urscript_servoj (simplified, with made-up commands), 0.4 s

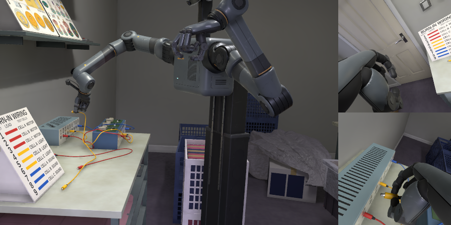R joints 82 87 -112 89 -113 71 -23, 494 -536 982, 34 -13 -93, -52 -85 -6, 0, tips 17 33 107, 25 54 109, 6 45 63, -14 43 57. L joints -8 57 56 136 81 -99 12, 392 441 1298, 20 -2 -98, -97 11 -20, 10, tips 18 -28 107, 26 -65 109, 6 -44 75, -13 -40 67. Torso joints 770. Base. Camera 939 1370 1307, -46 -87 -16, -88 46 4
right: servoj([1.4314, 1.5240, -1.9563, 1.5547, -1.9636, 1.2479, -0.4034])
right: rq_move(255)
right: set_thumb([0.017, 0.033, 0.107])
right: set_index([0.025, 0.054, 0.109])
right: set_middle([0.006, 0.045, 0.063])
right: set_ring([-0.014, 0.043, 0.057])
left: servoj([-0.1320, 0.9894, 0.9857, 2.3779, 1.4140, -1.7213, 0.2181])
left: rq_move(228)
left: set_thumb([0.018, -0.028, 0.107])
left: set_index([0.026, -0.065, 0.109])
left: set_middle([0.006, -0.044, 0.075])
left: set_ring([-0.013, -0.040, 0.067])
set_torso([0.770])
set_base([0.000, 0.000, 0.0000])

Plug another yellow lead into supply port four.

right: servoj([1.2958, 1.4787, -1.9737, 1.3593, -1.8700, 1.1750, -0.3619])
right: set_thumb([0.019, 0.041, 0.104])
right: set_index([0.024, 0.047, 0.105])
right: set_ring([-0.013, 0.042, 0.057])
left: servoj([-0.1317, 0.9905, 0.9826, 2.3730, 1.4120, -1.7192, 0.2153])
left: set_thumb([0.017, -0.028, 0.107])
left: set_index([0.025, -0.065, 0.108])
left: set_middle([0.006, -0.044, 0.074])
left: set_ring([-0.013, -0.040, 0.066])
set_base([0.000, 0.000, -0.0002])
